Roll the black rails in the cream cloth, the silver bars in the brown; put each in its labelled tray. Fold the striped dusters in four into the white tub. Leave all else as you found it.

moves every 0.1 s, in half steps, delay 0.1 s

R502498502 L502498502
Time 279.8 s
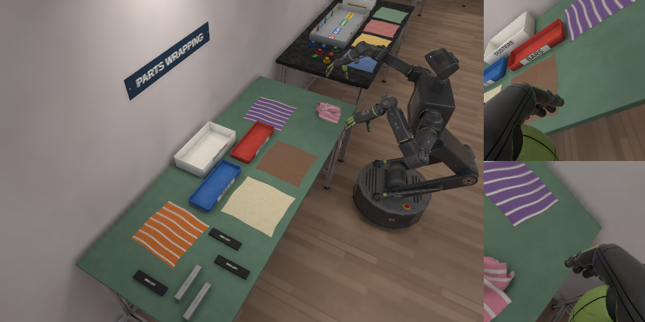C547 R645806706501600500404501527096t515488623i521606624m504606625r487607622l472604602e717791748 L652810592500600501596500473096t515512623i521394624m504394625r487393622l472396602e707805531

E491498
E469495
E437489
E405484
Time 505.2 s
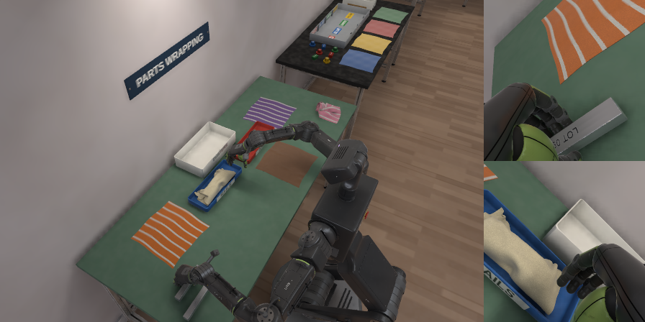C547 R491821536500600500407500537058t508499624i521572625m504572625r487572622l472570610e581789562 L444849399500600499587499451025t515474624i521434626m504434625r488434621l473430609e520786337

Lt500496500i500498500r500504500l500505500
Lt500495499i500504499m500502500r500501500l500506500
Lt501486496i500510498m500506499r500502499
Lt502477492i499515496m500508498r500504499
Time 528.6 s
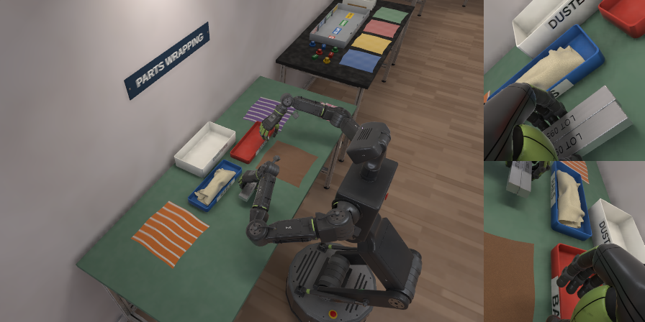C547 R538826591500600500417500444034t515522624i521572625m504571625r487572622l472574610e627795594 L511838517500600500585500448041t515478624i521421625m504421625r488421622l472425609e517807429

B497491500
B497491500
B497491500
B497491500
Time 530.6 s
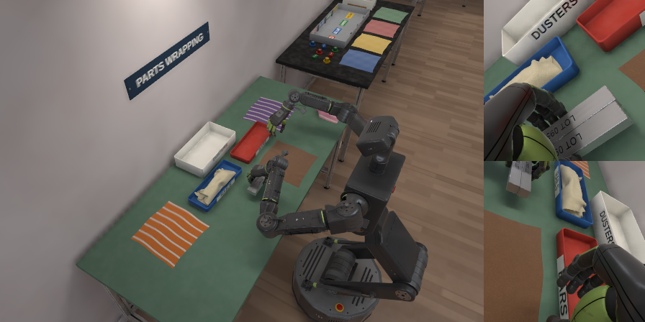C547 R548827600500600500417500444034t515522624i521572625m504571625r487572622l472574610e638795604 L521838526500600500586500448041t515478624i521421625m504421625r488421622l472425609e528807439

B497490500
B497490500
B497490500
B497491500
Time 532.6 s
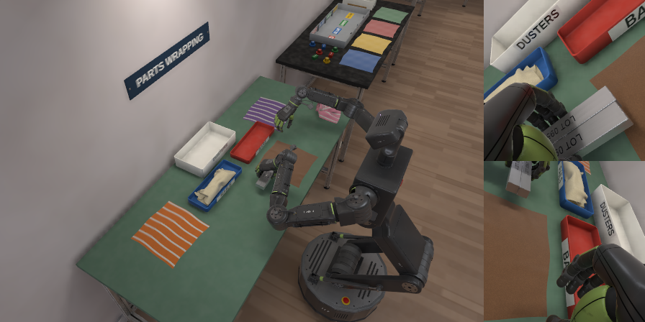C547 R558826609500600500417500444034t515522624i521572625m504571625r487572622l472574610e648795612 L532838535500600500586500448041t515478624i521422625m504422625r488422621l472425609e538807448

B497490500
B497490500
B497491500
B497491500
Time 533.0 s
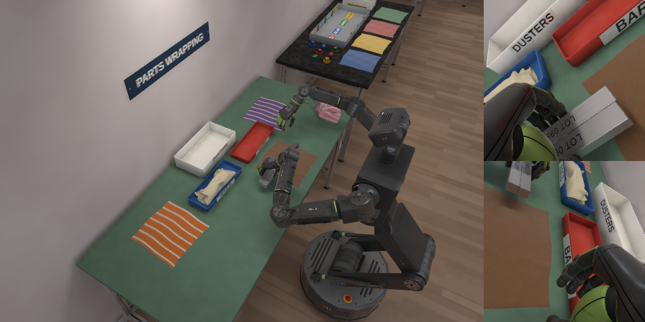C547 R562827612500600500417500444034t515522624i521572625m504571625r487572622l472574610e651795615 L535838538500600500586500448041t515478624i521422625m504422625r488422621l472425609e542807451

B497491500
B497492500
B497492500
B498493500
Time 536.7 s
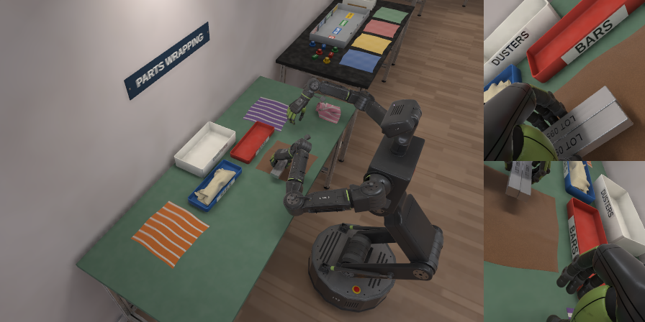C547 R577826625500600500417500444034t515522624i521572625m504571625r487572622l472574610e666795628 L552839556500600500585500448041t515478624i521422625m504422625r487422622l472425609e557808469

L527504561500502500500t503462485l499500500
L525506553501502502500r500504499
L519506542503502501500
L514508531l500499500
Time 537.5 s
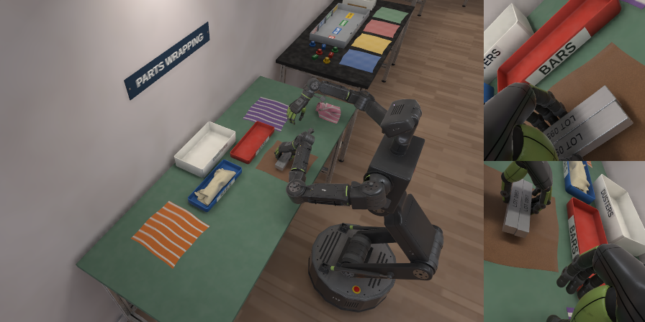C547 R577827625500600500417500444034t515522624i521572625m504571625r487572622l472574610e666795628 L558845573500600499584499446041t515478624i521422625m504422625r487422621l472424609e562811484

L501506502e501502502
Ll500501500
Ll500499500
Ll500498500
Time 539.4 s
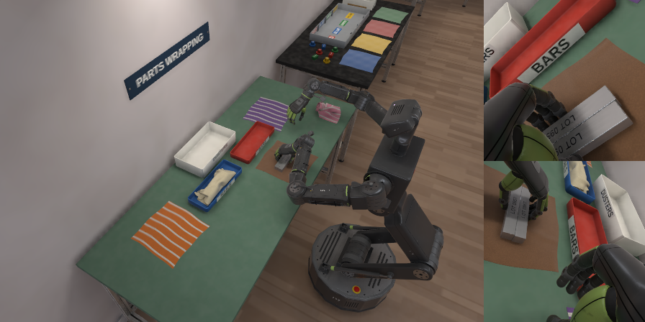C547 R577826625500600500417500444034t515522624i521572625m504571625r487572622l472574610e666795628 L558849573499600500584501445041t515478624i521422625m504422625r487422621l472425609e562812484

L501498497
hold
hold
hold
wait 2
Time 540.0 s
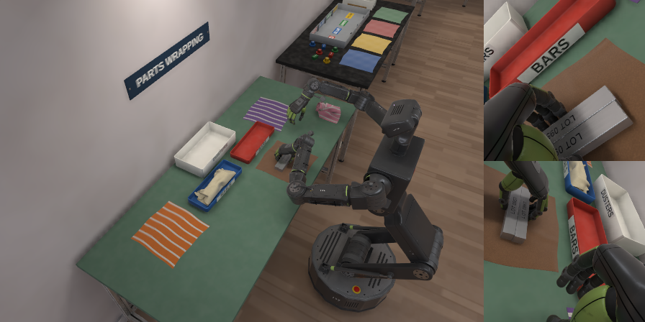C547 R577827625500600500417500444034t515522624i521572625m504571625r487572622l472574610e666795628 L558849573499600500584500445041t515478624i521422625m504422625r487422621l472425609e562812484

hold
Lt501465487i500524494m501510497r501503500
L502498496t500484496i500511498m500505499r500501500
Lt500501500i500499500m500499500r500499500l500499500
Lt500503500i500497500m500497500r500498500l500497500
Lt500504500i500495500m500495500r500495500l500495500
Lt500510500i500493500m500493500r500493500l500493500
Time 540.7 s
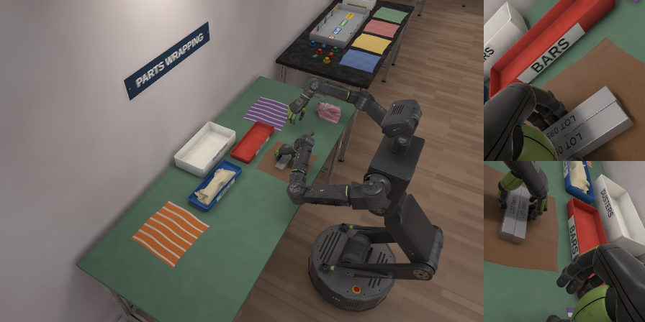C547 R577826625500600500417500444034t515522624i521572625m504571625r487572622l472574610e666795628 L558849573499600500584500445047t515481624i521419625m504419625r487420621l472423609e562812484

Lt500508500i500495500m500497500r500496500l500494500
Lt500505500i500501500m500502500r500501500l500496500
Li500505500
Lt500499500r500503500
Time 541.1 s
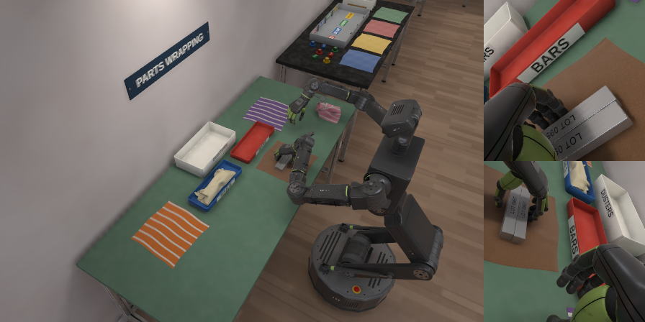C547 R577827625500600500417500444034t515522624i521572625m504571625r487572622l472574610e666795628 L558849573499600500584500445058t515489624i521415625m504417625r487416621l473416609e562812484

Li500502500
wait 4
L500498496
hold
L500498496
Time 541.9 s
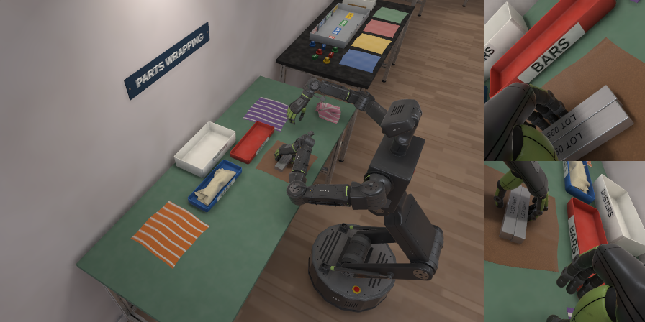C547 R577827625500600500417500444034t515522624i521572625m504571625r487572622l472574610e666795628 L558849573499600500584501445055t515488624i521419625m504418625r487418621l473416609e562812484

hold
hold
L501490497
L499480498502500499500
L499468498
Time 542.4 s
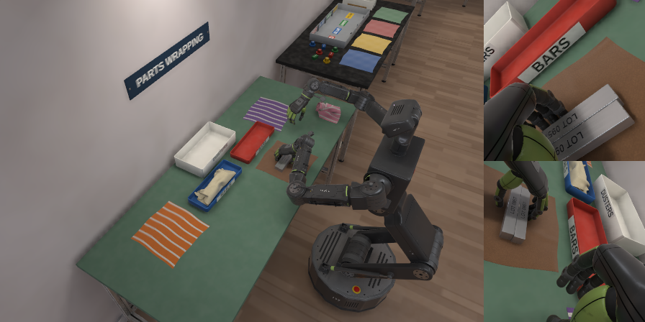C547 R577827625500600500417500444034t515522624i521572625m504571625r487572622l472574610e666795628 L558849573499600500584500445055t515488624i521419625m504418625r487418621l473416609e562812484

L499464498
L500468500
L500478500
L501488497499500498500
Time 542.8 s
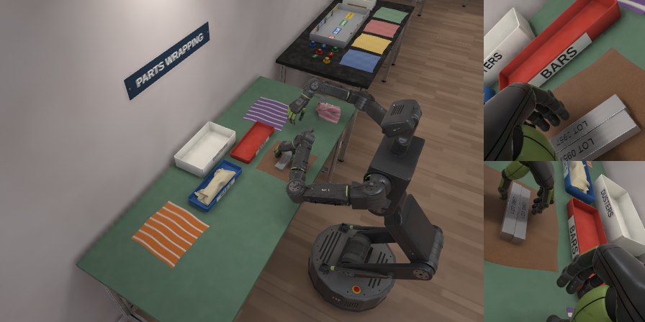C547 R577826625500600500417500444034t515522624i521572625m504571625r487572622l472574610e666795628 L558842573500600501584501445055t515488624i521419625m504418625r487418621l473416609e561809484

hold
hold
hold
R494500494500498500500 L492496495501508502500t500490500i500510500m500510500r500505500l500505500
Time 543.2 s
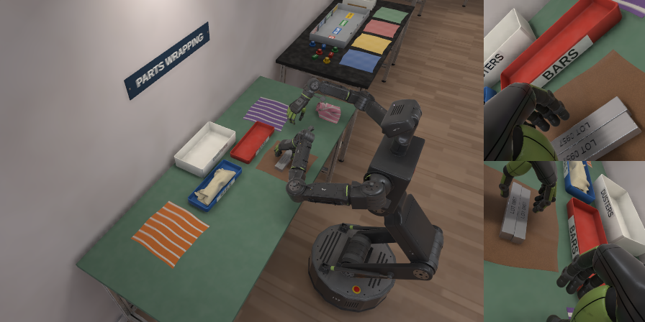C547 R577827625500600500417500444034t515522624i521572625m504571625r487572622l472574610e666795628 L558841573501600500584500445055t515488624i521419625m504418625r487418621l473416609e561809485

R487502489500496500500 L483494491501516502500i500505500m500503500l500506500
R480506482500494500500 L474492488500524500500t500496500m500503500l500504500
R474508481502494499500 L467492485500530500500t500497500i500504500m500504500r500505500l500505500
R474510481502494499500 L466492486500532500500t501492498i500506499m500504499r500505500l500505500
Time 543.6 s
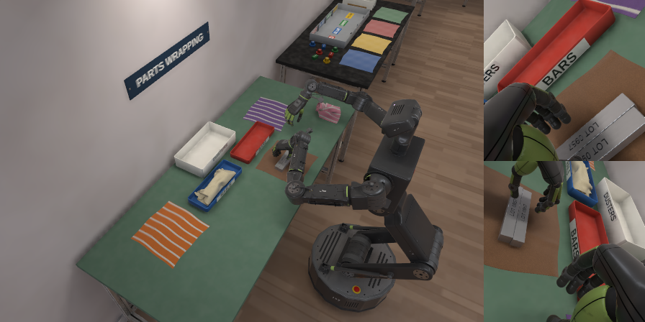C547 R573828623500600499419500441034t515522624i521572625m504571625r487572622l472574610e663795627 L554840572500600500575500434042t515481624i521424625m504423625r487423622l473421609e560808481

R474510481501494502500 L467494487502532499500t502475493i500514497m500507498
R475512482501494502500 L469494488502532499500t500496500i500503500m500502500
R475512482500492500500 L469496488501532502500t501487497i500508499m500505500r500501500
R477512481500492500500 L469496488501532502500t499513504i500494502m500499502
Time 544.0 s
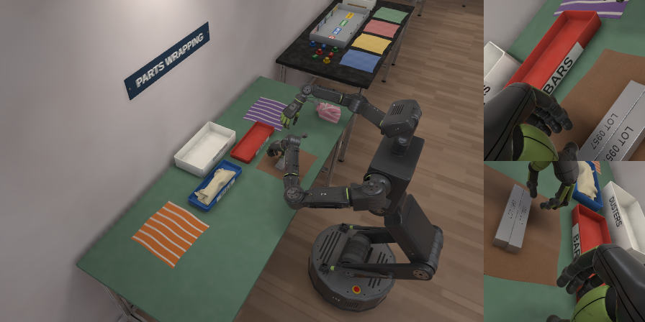C547 R567831619500600500422500438034t515522624i521572625m504571625r487572622l472574610e657796625 L546839569500600500556500417020t516467622i521434624m504429624r487427622l473426609e558807474

R477512481501492502500 L470496490500532500500m500499501e494488483
R478514483501494502500 L470496490500532500500
R480514482500494500500 L472498492500532500500
R480516482500494500500 L473500493500532500500t500502500
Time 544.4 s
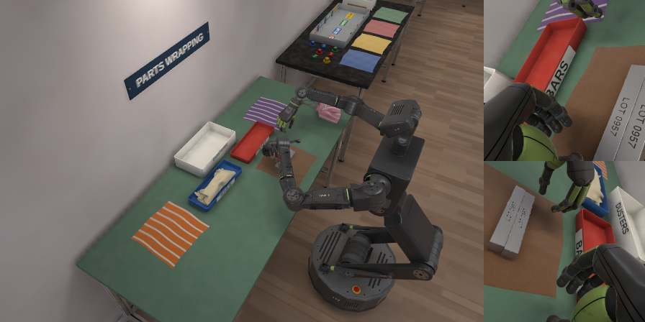C547 R562835616500600500425500433034t515522624i521572625m504571625r487572622l472574610e651797621 L539839567500600500534500406032t515476625i521429626m504429626r487428621l473426609e556805470

R480516482502494499500 L474498495501532502500
R481516484502494499500 L475500494501532502500
R481516484500494500500 L475504494500532500500
R481518484501496502500 L476508496500532500500
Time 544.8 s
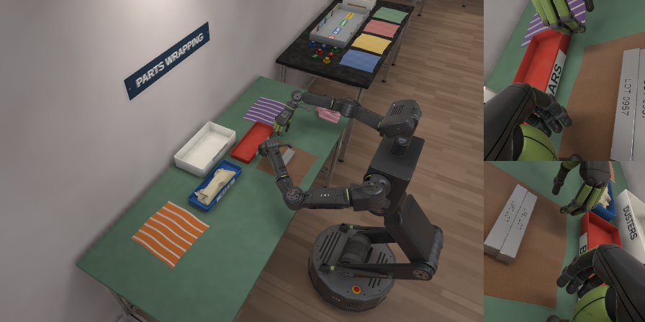C547 R557839612501600500429501430034t515522624i521572625m504571625r487572622l472574610e645798617 L533839566499600500510500401034t515478624i521429626m504428626r487428621l473426609e556804470

R481520484503496501500 L479512496500532500500
R483520484502496499500 L479514496498532501500
R483520484500496500500 L477516497498532501500
R483522484500496500500 L477516497500532500500
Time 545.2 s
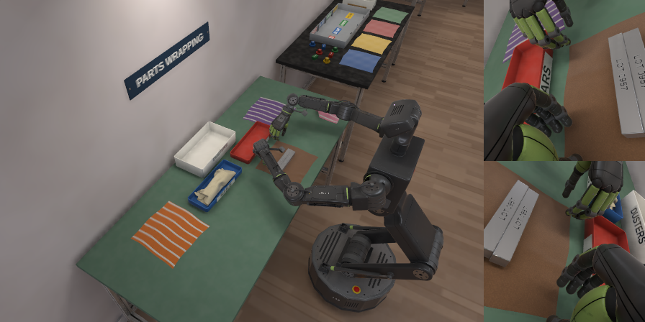C547 R553844609501600501431501427034t515522624i521572625m504571625r487572622l472574610e640799613 L528843566500600500486499401034t515478624i521429626m504428626r487428621l473426609e557804476

R486522485502496499500 L480518498500532500500
R490516487502496499500 L486514499498526501500
R493510492 L493508500499516503500
R497502495 L499502498501508502500
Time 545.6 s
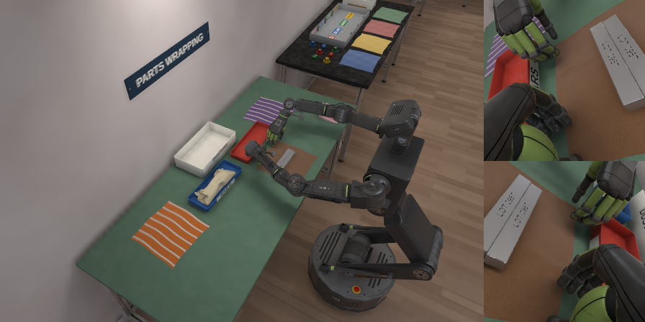C547 R549849606502600501434502425034t515522624i521572625m504571625r487572622l472574610e635800609 L523846566500600499465499406034t515478624i521429626m504428626r487428621l473426609e560802487

R502498496501500502500
hold
hold
L501498497
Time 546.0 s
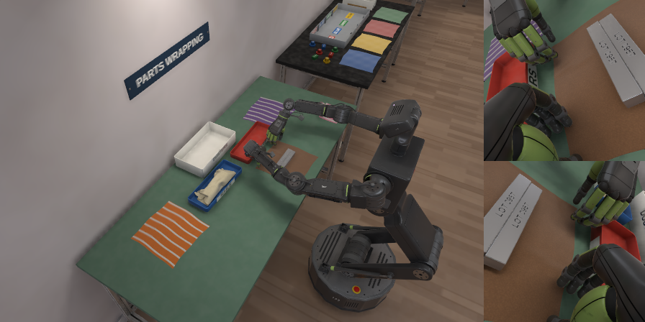C547 R549849606501600502434502425034t515522624i521572625m504571625r487572622l472574610e635801608 L523847566499600500463499407034t515478624i521429626m504428626r487428621l473426609e561801489

R502498499
hold
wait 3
L505498497
R502498496
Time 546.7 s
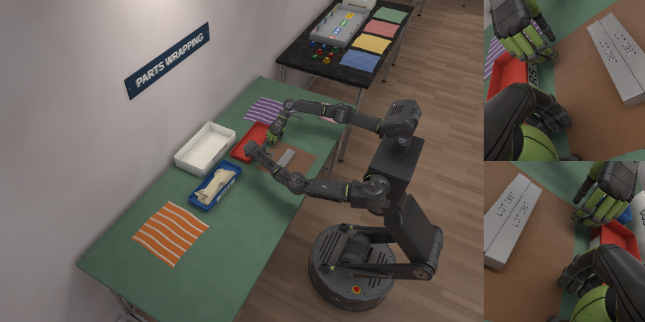C547 R549849606501600502434502425034t515522624i521572625m504571625r487572622l472574610e634801608 L523847566499600499463499407034t515478624i521429626m504428626r487428621l473426609e561801489

hold
hold
hold
R503500501 L502498499
R501502502 L500502500
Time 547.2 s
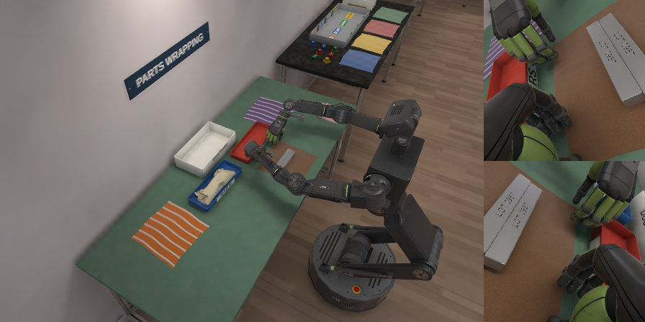C547 R549849606501600502434502425034t515522624i521572625m504571625r487572622l472574610e634801608 L523847566499600499463499407034t515478624i521429626m504428626r487428621l473426609e561801488

R501506502 L498504501
R502506503 L496506500
R502506503 L497504499
R503504501 L500502500500500500500
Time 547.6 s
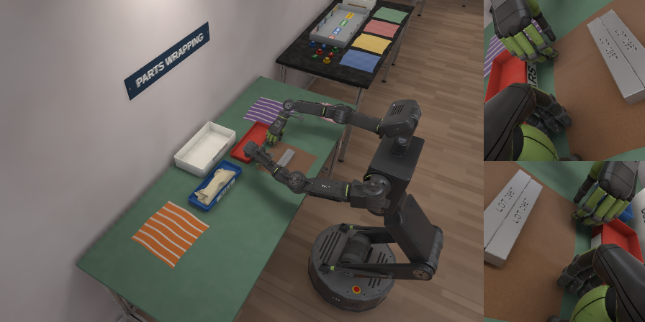C547 R549851607501600502433502425034t515522624i521572625m504571625r487572622l472574610e634801607 L522848566499600499463499407034t515478624i521429626m504428626r487428621l473426609e561801490

hold
R503498498498500501500 L502498499
hold
hold
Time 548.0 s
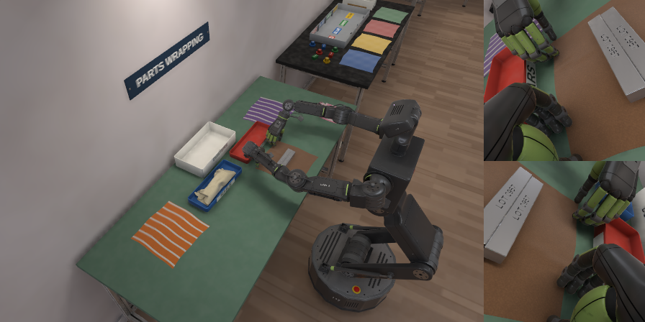C547 R549851607501600501434501425034t515522624i521572625m504571625r487572622l472574610e634801607 L521849567500600499463499407034t515478624i521429626m504428626r487428621l473426609e562800492

hold
R501500497 L502500496
R501502497 L502502496
R503502498 L505504497
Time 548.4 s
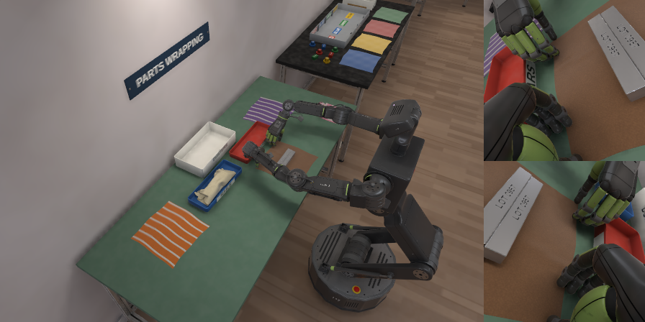C547 R549852607501600501434501425034t515522624i521572625m504571625r487572622l472574610e633801607 L521849567499600499463499407034t515478624i521429626m504428626r487428621l473426609e562800492

R503504498 L505504497
R503504498 L503504498
R503504498 L503506498
L502506496i500499500
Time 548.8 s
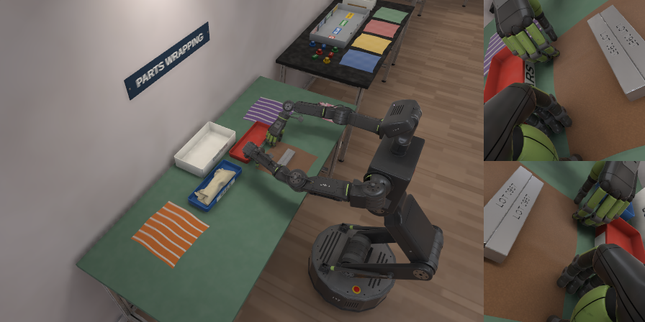C547 R549852607500600501434501425034t515522624i521571625m504571625r487572622l472574610e633802607 L522850567499600500463500407033t515478624i521430625m504428626r487428621l473426609e562801492

R502506499
Li500498500
hold
hold
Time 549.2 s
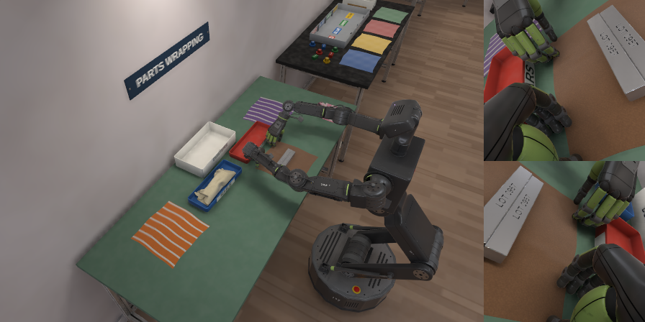C547 R548853607500600500434500425034t515522624i521571625m504571625r487572622l472574610e633802606 L522850567499600500463500407034t515478624i521429625m504428625r487428621l473426609e562801493

Rt500504500i500496500m500495500r500495500l500495500 Lt500495500i500503500m500505500r500505500l500505500
R502506499 L504506500499500498500
R501504497498500501500t500504500i500495500m500495500r500495500 L503506501502500499500t500495500i500504500m500505500r500505500l500505500
R501506497t500504500i500495500m500495500r500495500l501494500 L503506501502500499500t500495500i500504500m500505500r500505500l500505500
R501506497498500501500i500495500m500495500r500495500l501494500 L504506500502500499500i500504500m500505500r500505500l500505500
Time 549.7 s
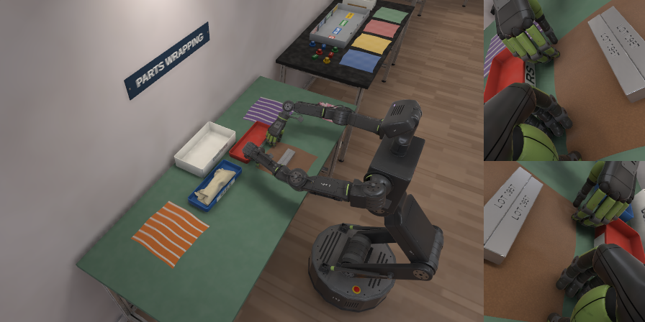C547 R548852607500600500434499425027t515525624i521567625m504566625r487567622l472569610e633802606 L522850567500600501463501407026t515474624i521432625m504434625r487433622l473431609e563800493

R500504496t500504500i500495500m500495500r500495500l500494500 L504506502503500498500t500495500i500504500m500505500r500505500l500505500
R500506496497500502500t500504500i500495500m500494500r500495500l500494500 L504506502t500495500i500504500m500506500r500505500l500505500
R499506494t500504500i500495500m500495500r500495500l500494500 L504506502503500498500t500494500i500504501m500506500r500505500l500505500
R500504496497500502500t500505500i500495500m500494500r500495500l500494500 L504504502503500498500t500494500i500504501m500506500r500505500l500505500
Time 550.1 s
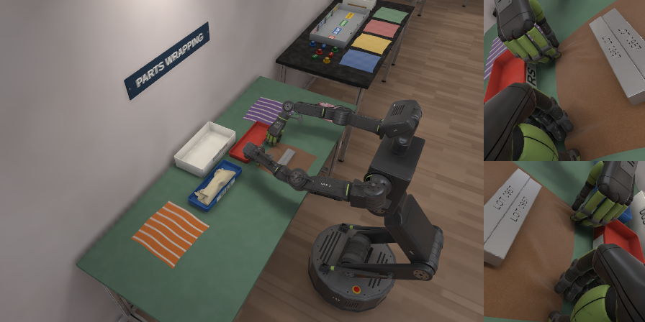C547 R548852606499600498434498425018t515527624i521561626m504559626r487560622l472561610e633802606 L522850568501600502463502407016t515470625i521437625m504440626r487440622l473438609e563800494

R499504494t501505500i500494500m500494500r500495500l500494500 L504506502503500498500t500494500i500505500m500506500r500505500l500505500
R499506494497500502500t501505500i500494500m500494500r500495500l500494500 L504506502503500498500t500493500i500507500m500506500r500505500l500505500
R500504493t500505500i500494500m500494500r500495500l500494500 L507506503503500498500t500493499i500507499m500506499r500505500l500505500
R501504495498500504500t500505500i500493499m500494499r500495500l500494499 L507506503503500498500t500493499i500507499m500506499r500505500l500505500
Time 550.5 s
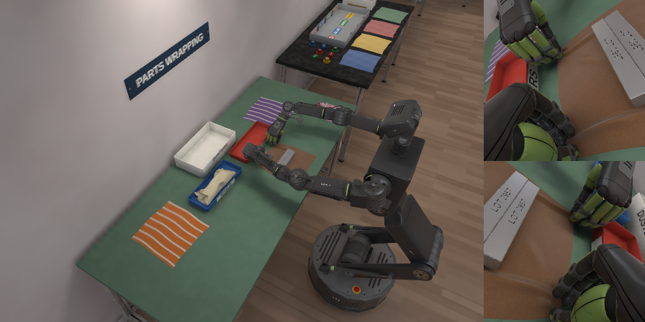C547 R547852605497600497434496425005t515533624i521554626m504551626r487554622l472553610e633803606 L522850569502600505463505407001t514463625i521445626m504449626r487446622l473445609e563801494

R500504496t500505500i500493499m500495499r500494500 L504504502503500498500t501493499i500507499m500505499r500505500l500505500
R500504496497500502500t500505500i500494499r500495500 L505504501m500503500r500505500l500505500
Rt500505500 Lt500494500i500506499
Rt500506500m500499500 Lt501494499i500504499
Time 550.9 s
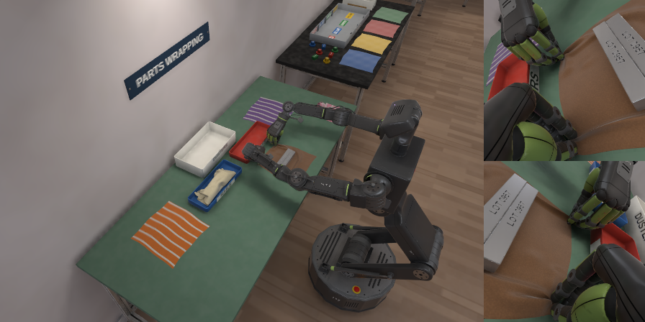C547 R547852605496600495434493425000t515537625i521548625m504547625r487548622l472549609e633803606 L523850570503600506463507407000t514462625i521448626m504452625r487452622l473450609e563801494

Rt501507500 Lt502487496i499508497m501503499
R502506499t501508499 Lt502480493i499511496m501505498
Rt501508499 L502506499t503478491i499513495m501505497
R502506499t501508497i499497499m500498499 L502506499t503479492
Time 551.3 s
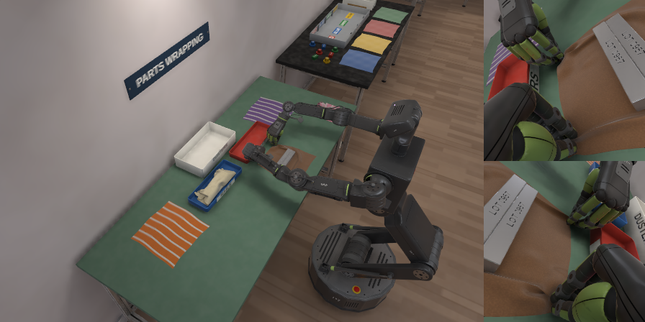C547 R547852605496600495434493425000t514539626i521548625m504548626r487547622l472549609e633803606 L523850570503600506463507407000t514460625i522448626m504455625r487453622l473451609e563801494

R502504499t502514495i499493497m500496498
Rt503520492i498490496m501494497
Rt503520492
hold
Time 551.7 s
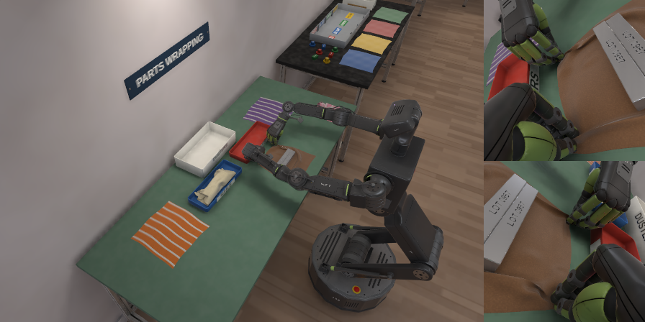C547 R546852605496600495434493425000t513543624i521549625m504546625r487547622l472549609e633803606 L523850570503600506463507407000t515459625i523448626m505454624r487453622l473451609e563801494

Ri500489495
hold
hold
Rt503517493
hold
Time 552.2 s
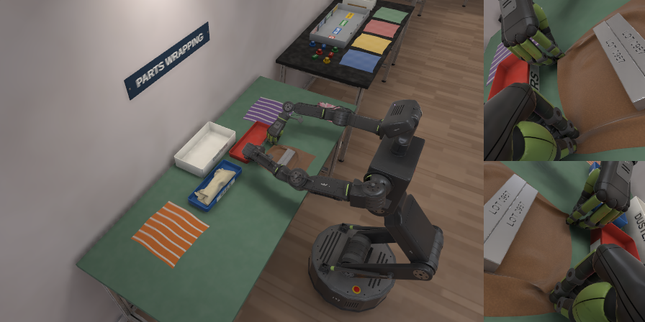C547 R546852605495600495434493425000t514544624i523548625m504547626r487547622l472549609e633803606 L523850570503600506463507407000t515459625i523448626m505454624r487453622l473451609e563801494

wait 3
Rt502515494i497490496m500496497r500501500l500501501
R504502500502500499500t502504497i497499499m499504499r500508501l498507501
R505502501t501487500i498514501m499515500r499521502l499517501
R505502504502500499500t501478501i499520501m499522501r499521500l500524500
R505500504503500498500t502476501i499524499m500517501r501514499l502517500
